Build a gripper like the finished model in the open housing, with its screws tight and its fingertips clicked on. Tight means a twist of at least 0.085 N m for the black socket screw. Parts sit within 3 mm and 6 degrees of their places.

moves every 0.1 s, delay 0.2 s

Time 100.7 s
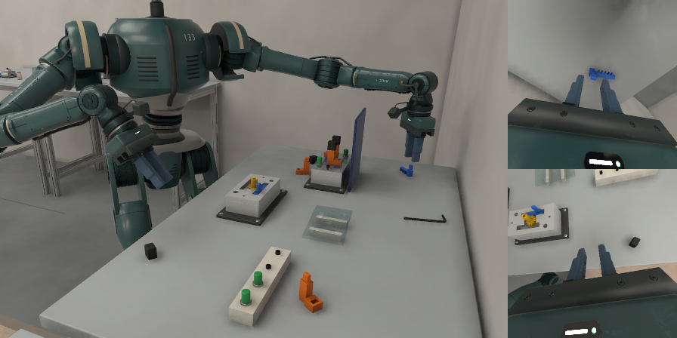C520 R452581451562576481472500404024e348561473 L614596537500600500486500599032e557541584

L501514502
L501509501
hold
hold
L500500500
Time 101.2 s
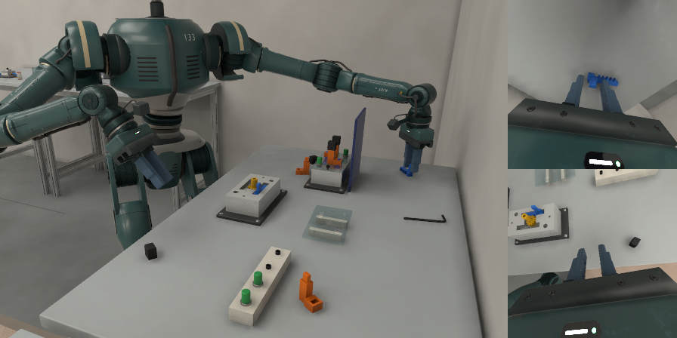C520 R452581451562576481472500404024e348561473 L615603537500600500485500599032e556543583

L500500500500500500468
hold
L500500500
hold
hold
hold
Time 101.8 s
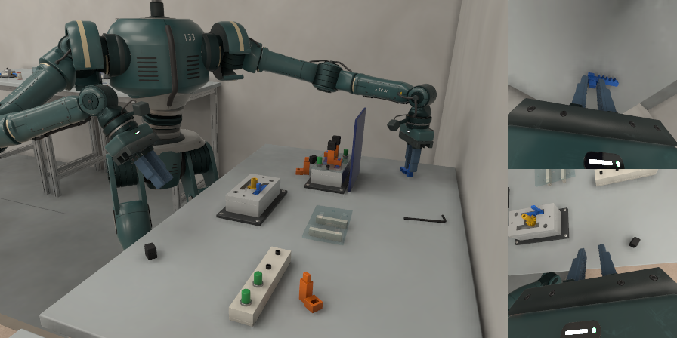C520 R452581451562576481472500404024e348561473 L615603537500600501485500599017e556543583

hold
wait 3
L500495500500499500500
L500488499500497500500
L500478498499492500500e501497501
L498470497500487500500
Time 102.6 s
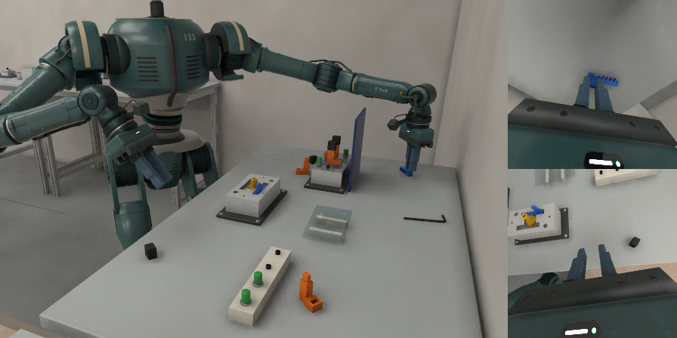C520 R452581451562576481472500404024e348561473 L615602537500600500484500599011e556543584

L495465492500484500500
L492463486500482500500
L488467479500481500500
L485474472500481500500
L482483467500482500500
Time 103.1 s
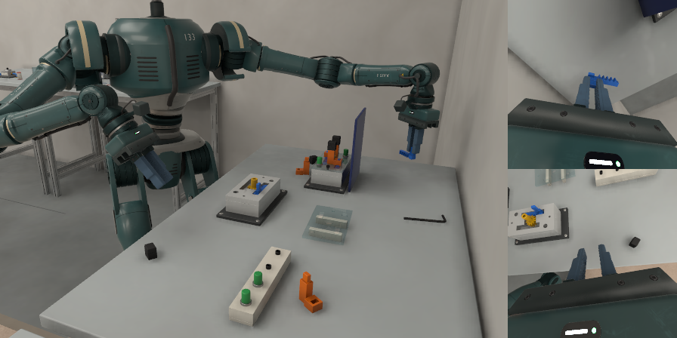C520 R452581451562576481472499404024e348561473 L613586534500600500461500592011e557539583

L481490465500482500500
L480495463500482500500
L480498463500482500500
L479500463499482500500
L479500463499482499500
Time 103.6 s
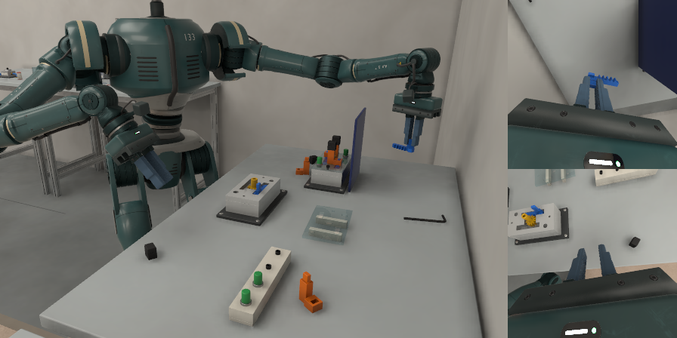C520 R452581451562576481472499404024e348561473 L604577516500600500432500573011e556537572

L479500463500482499500
L478500464500481500500
L477500465499481500500
L475500467499482500500
L472500470500482500500
